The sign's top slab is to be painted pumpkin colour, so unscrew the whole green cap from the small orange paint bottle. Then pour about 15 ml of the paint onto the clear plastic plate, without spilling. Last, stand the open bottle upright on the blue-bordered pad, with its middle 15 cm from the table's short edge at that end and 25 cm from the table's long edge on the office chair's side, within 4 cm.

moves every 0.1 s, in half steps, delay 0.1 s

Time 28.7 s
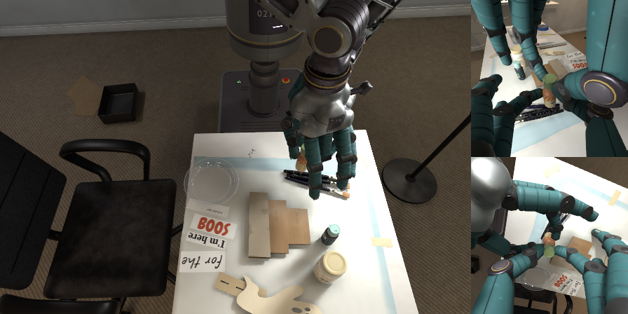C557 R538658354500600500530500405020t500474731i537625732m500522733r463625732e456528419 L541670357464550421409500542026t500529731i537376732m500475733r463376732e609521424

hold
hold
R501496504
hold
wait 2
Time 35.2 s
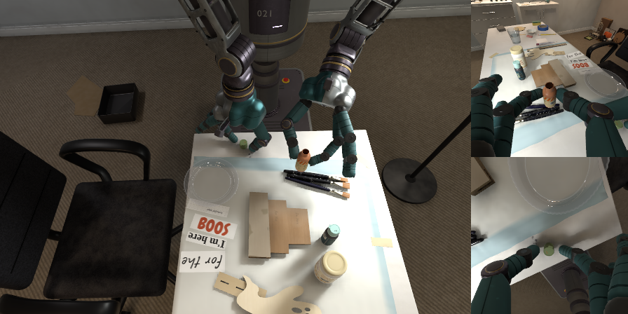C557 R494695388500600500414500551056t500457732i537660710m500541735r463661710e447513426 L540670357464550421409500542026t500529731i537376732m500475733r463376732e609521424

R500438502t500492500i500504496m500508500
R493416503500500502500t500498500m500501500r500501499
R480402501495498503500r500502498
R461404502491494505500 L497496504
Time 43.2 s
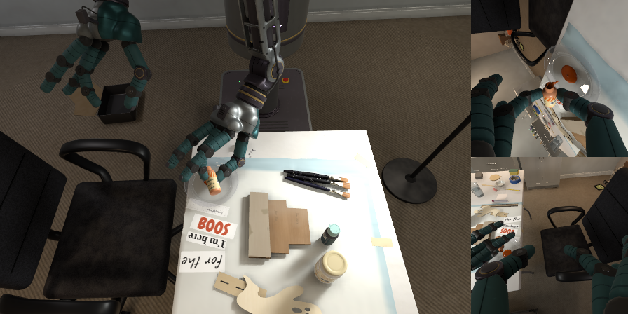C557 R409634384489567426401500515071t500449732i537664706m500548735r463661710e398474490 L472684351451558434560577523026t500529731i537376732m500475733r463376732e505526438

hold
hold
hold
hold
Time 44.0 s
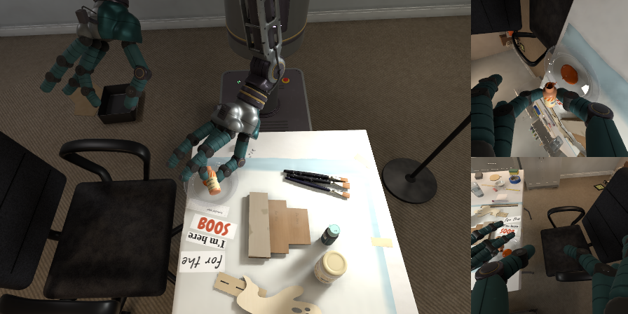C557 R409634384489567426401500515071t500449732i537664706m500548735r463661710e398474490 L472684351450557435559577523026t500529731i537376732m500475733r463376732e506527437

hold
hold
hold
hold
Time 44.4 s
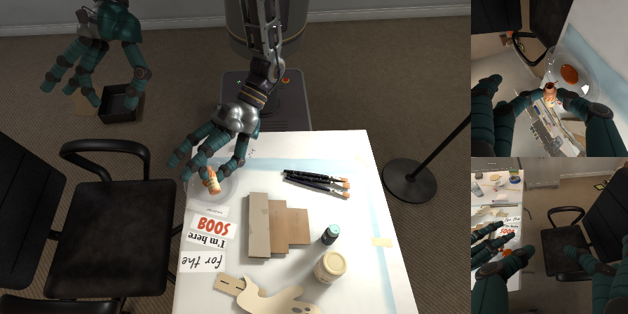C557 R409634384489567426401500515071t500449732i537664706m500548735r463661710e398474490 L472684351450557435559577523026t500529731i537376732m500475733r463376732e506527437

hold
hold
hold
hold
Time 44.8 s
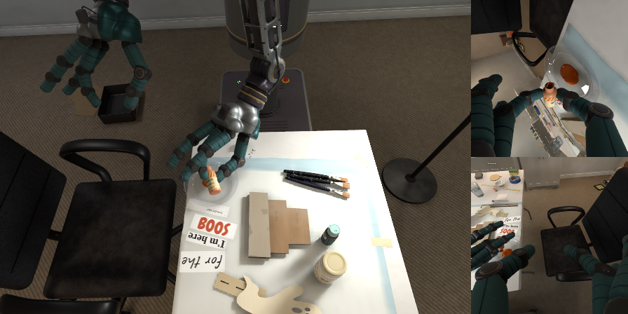C557 R409634384489567426401500515071t500449732i537664706m500548735r463661710e398474490 L472684351450557435559577523026t500529731i537376732m500475733r463376732e506526437

hold
hold
hold
hold
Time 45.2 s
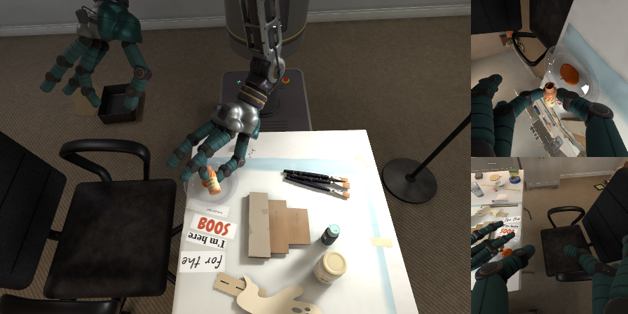C557 R409634384489567426401500515071t500449732i537664706m500548735r463661710e398474490 L472684351450557435559577523026t500529731i537376732m500475733r463376732e506527437

hold
hold
hold
hold
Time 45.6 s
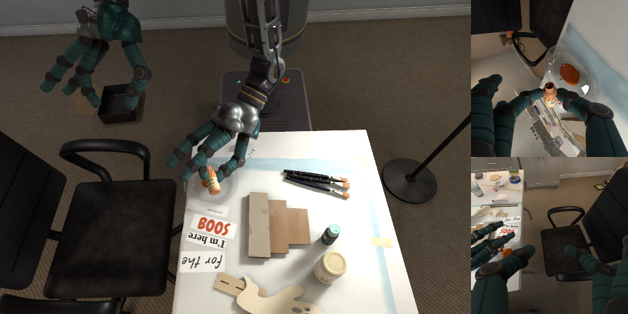C557 R409634384489567426401500515071t500449732i537664706m500548735r463661710e398474490 L472684351450557435559577523026t500529731i537376732m500475733r463376732e506527437

hold
hold
hold
hold
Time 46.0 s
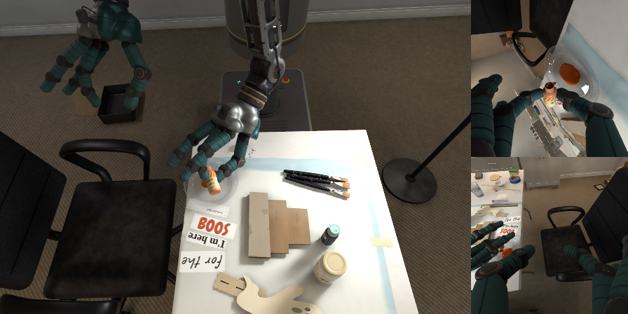C557 R409634384489567426401500515071t500449732i537664706m500548735r463661710e398474490 L472684351450557435559577523026t500529731i537376732m500475733r463376732e506527437

hold
hold
L502494502503496505500
L504494503508490512500
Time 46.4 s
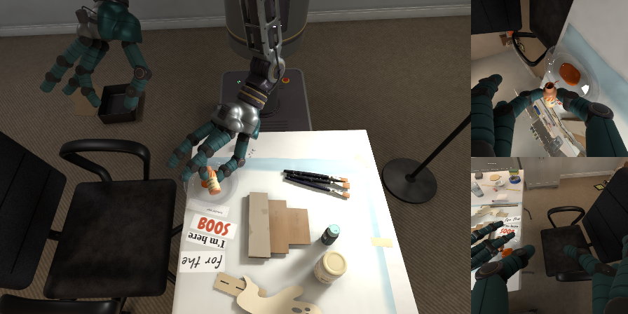C557 R408634384489567426401500515071t500449732i537664706m500548735r463661710e398474490 L472684351450557435558578524026t500529731i537376732m500475733r463376732e506526437

L508492503516480523500
L512494504525470533500e556490469
L511492506534464542500e576488460
L509490508537460549500
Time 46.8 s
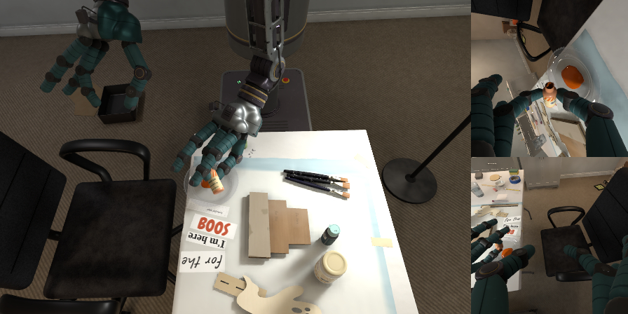C557 R409634384489567426401500515071t500449732i537664706m500548735r463661710e398474491 L474683351452557434539582542026t500529731i537376732m500475733r463376732e513525434

L509484510538458551500
L506482513538458551500
L504478513538460553500
L502478514538460553500
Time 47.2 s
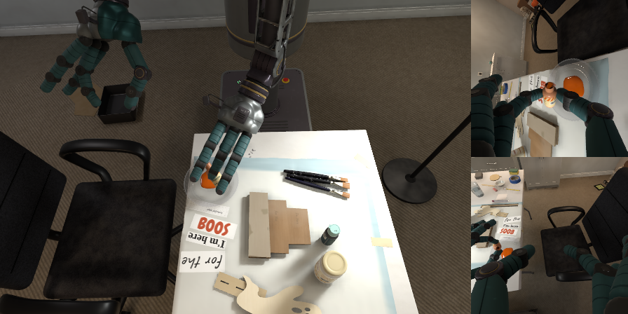C557 R409634384489567427401500515071t500449732i537664706m500548735r463661710e398474491 L475681353453558434493573568026t500529731i537376732m500475733r463376732e530521426

L504478515538460553500
L507478517534458550500e587510476
L531482521521452544500e558520481
L552486527508448536500e529532485
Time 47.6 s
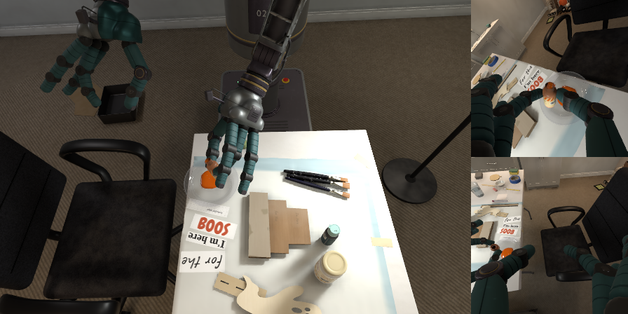C557 R409634384489567427401500515071t500449732i537664706m500548735r463661710e398474491 L477677356455557431443541571026t500529731i537376732m500475733r463376732e550521420

L570492532499442528500
L578494531498440526500
R502496502 L578496531496438524500
L579494527496436524500
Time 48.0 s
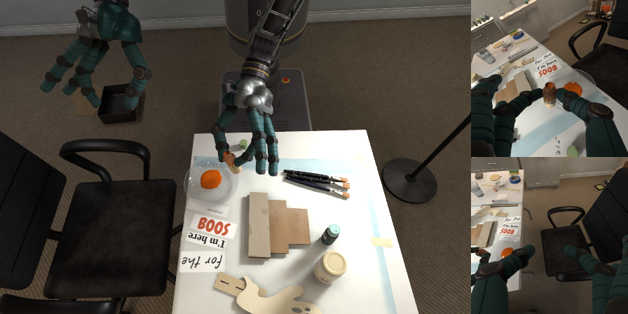C557 R408634384489567426401500515071t500449732i537664706m500548735r463661710e398474490 L490675361474552418415528545026t500529731i537376732m500475733r463376732e553527418

L576494529496436524500
L577494527496438524500
L567496525497446520500
L556504519495454515500
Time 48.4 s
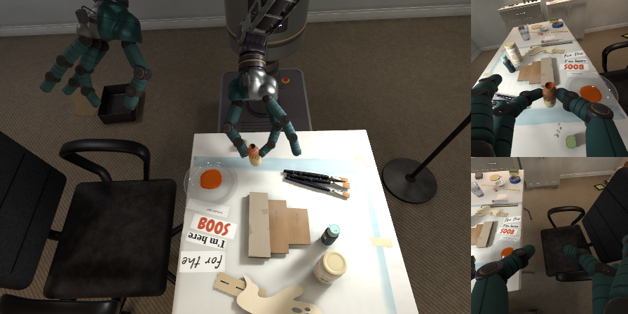C557 R408634384489567427401500515071t500449732i537664706m500548735r463661710e398474491 L508674367505549413401510500026t500529731i537376732m500475733r463376732e557538415

L536522514496470510500
L521542508497484504500
L510548504498494500500
L504542503
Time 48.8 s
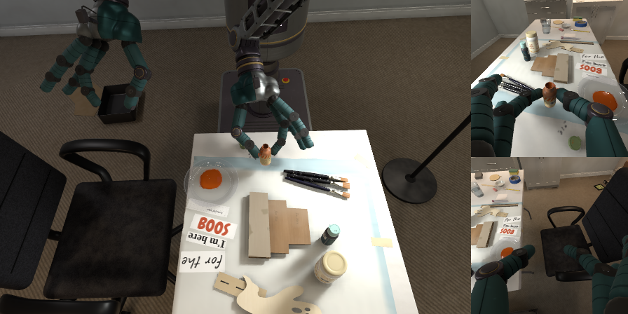C557 R408634384489567427401500515071t500449732i537664706m500548735r463661710e398474491 L513680369516549414401505485026t500529731i537376732m500475733r463376732e557545414

L502522502
hold
L502496502
hold
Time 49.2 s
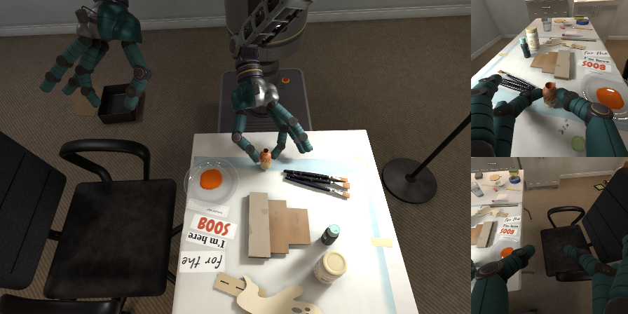C557 R408634384489567426401500515071t500449732i537664706m500548735r463661710e398474490 L513685369516548414401506485026t500529731i537376732m500475733r463376732e555551414

hold
hold
L502496502
L502498502
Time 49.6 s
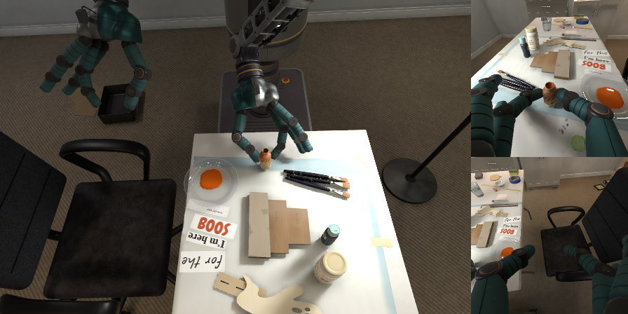C557 R408634384489567426401500515071t500449732i537664706m500548735r463661710e398474490 L513685369516549414401506485026t500529731i537376732m500475733r463376732e555551414

L502502502
L502508502
L502510502
L502510502
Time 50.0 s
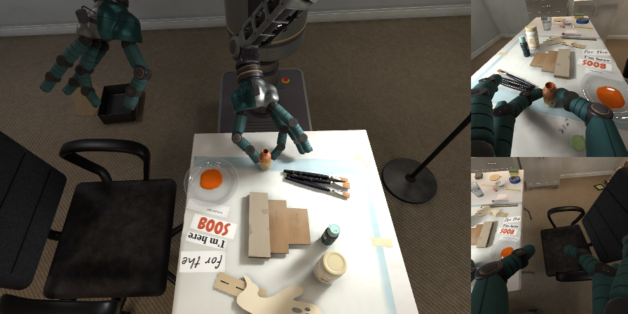C557 R408634384489567426401500515071t500449732i537664706m500548735r463661710e398474490 L513686369516549414401506485026t500529731i537376732m500475733r463376732e555552414

L502508502
L502496502
hold
hold
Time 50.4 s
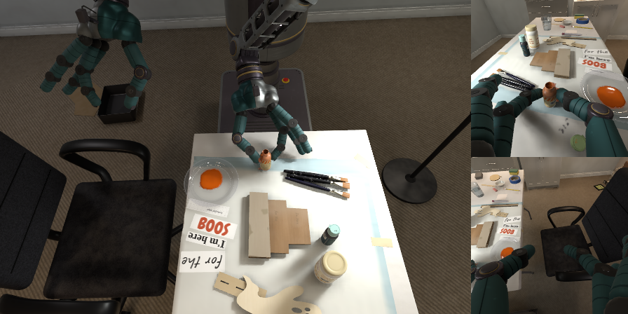C557 R408634384489567426401500515071t500449732i537664706m500548735r463661710e398474490 L513687369516549414401506485026t500529730i537376732m500475733r463376732e554553414

hold
hold
hold
hold
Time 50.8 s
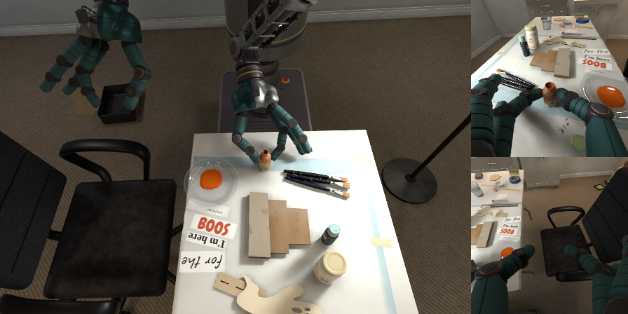C557 R408634384489567426401500515071t500449732i537664706m500548735r463661710e398474490 L513687369516549414401506485026t500529730i537376732m500475733r463376732e554553414

Lt500485495m500524491
Lt500495498m500509497
Lt500501500m500499500
Lt500501500m500499500
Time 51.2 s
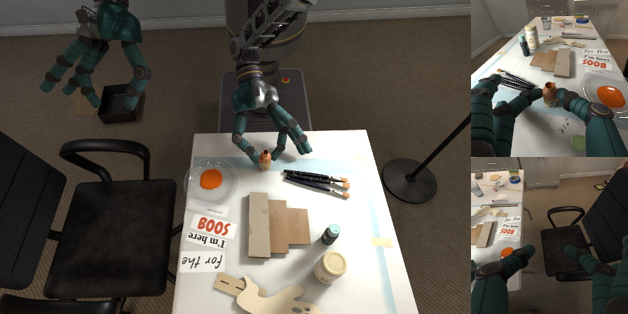C557 R408634384489567426401500515071t500449732i537664706m500548735r463661710e398474490 L513687369516549414401506485027t500530731i537376732m500474734r463376732e554553414

Lt500502500m500499500
Lt500502500m500499500
Lt500506500i500493497m500494500r500493497
L502496502t500509501i500478488m500490500r500478488
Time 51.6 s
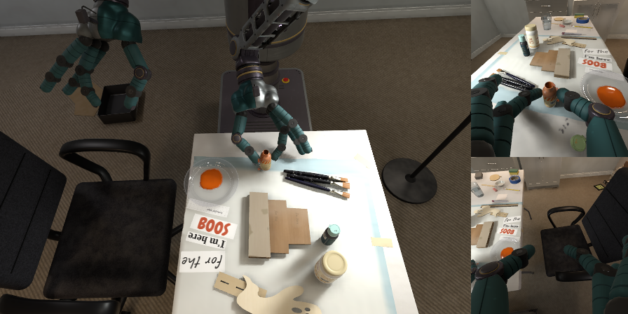C557 R408634384489567426401500515071t500449732i537664706m500548735r463661710e398474490 L513687369516549414401506485034t500533731i537374732m500470734r463374732e554553414

Lt500507501i500474484m500492500r500474484
Li500479486r500479486
L502496502t500503500i500482487m500497500r500482487
L500490512t500508500i500488491m500493500r500488491
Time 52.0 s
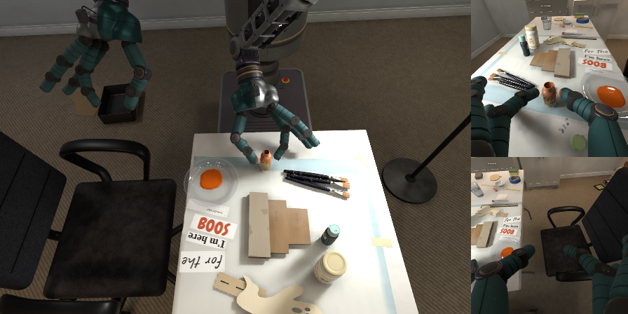C557 R408634384489567426401500515071t500449732i537664706m500548735r463661710e398474490 L513687369516549414401506485049t500540732i537345714m500462734r463345714e554553414

L498480524t500514500i500491493m500487500r500491493
L493466543t500517500m500484500
L493456554t500514500m500487500
L496448560500502500500t500509500m500492500
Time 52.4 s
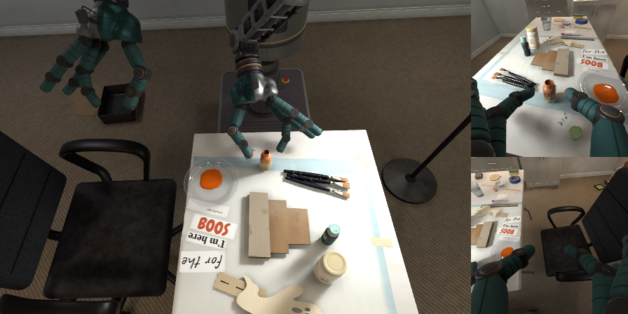C557 R408634384489567426401500515071t500449732i537664706m500548735r463661710e398474491 L512683375515549414401505485078t500554732i537336707m500448734r463336707e554551414

L503442557502504502500
L514428559504510503500
L527416557507516505500
L536410555509520506500
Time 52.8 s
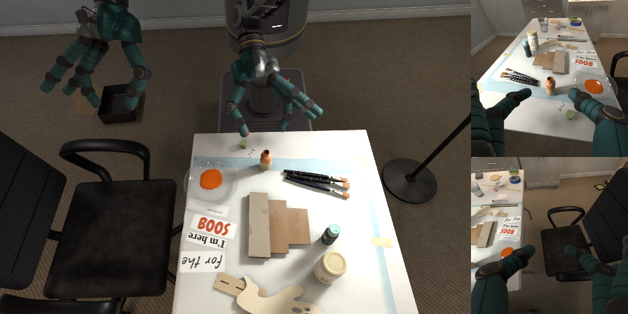C557 R408634384489567426401500515071t500449732i537664706m500548735r463661710e398474490 L513668389508553415400503493089t500560732i537336707m500443734r463336707e559536415

L537416545509520506500
L529436533508516503500
L521458522504510503500
L511480510
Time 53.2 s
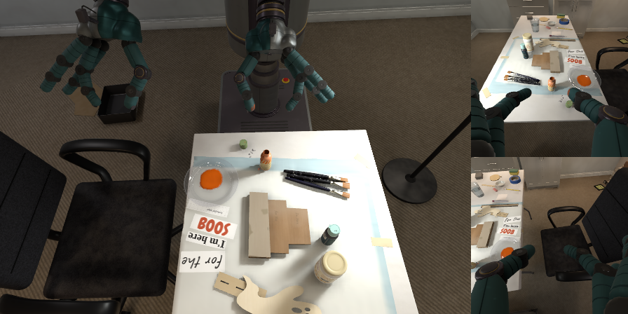C557 R409634384489567426401500515071t500449732i537664706m500548735r463661710e398474491 L518655396495557418400500505089t500560732i537336707m500443734r463336707e572519419

hold
R502496502 L502498500
hold
hold
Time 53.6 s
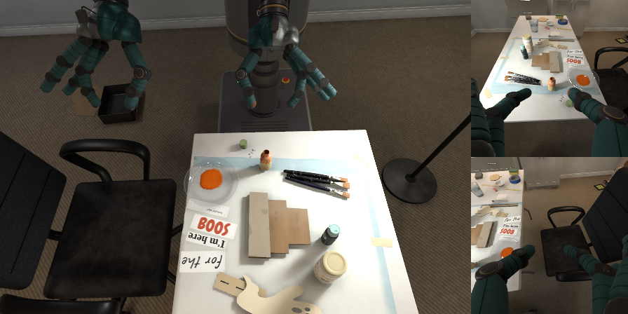C557 R408634384489567426401500515071t500449732i537664706m500548735r463661710e398474490 L518655396495557418400500505089t500560732i537336707m500443734r463336707e572518419

L502496502500500500500
hold
hold
hold
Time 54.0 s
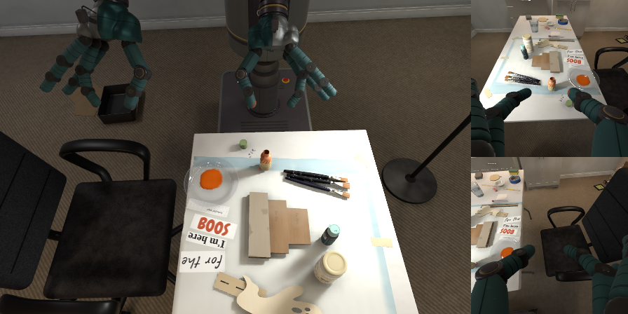C557 R408634384489567426401500515071t500449732i537664706m500548735r463661710e398474491 L518655396496557418400500505089t500560732i537336707m500443734r463336707e572518419

hold
hold
hold
hold
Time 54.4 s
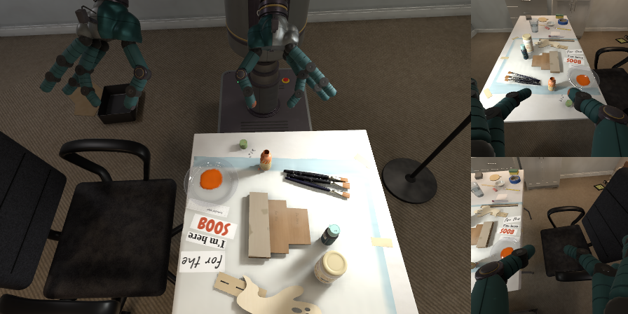C557 R408634384489567426401500515071t500449732i537664706m500548735r463661710e398474491 L518655396496557418400500505089t500560732i537336707m500443734r463336707e572518419

hold
hold
hold
hold
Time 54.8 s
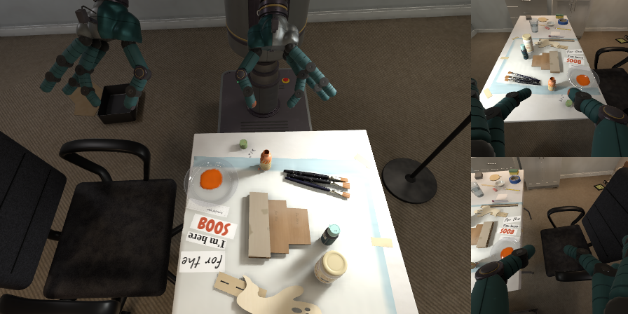C557 R408634384489567426401500515071t500449732i537664706m500548735r463661710e398474491 L518655396496557418400500505089t500560732i537336707m500443734r463336707e572518419

done
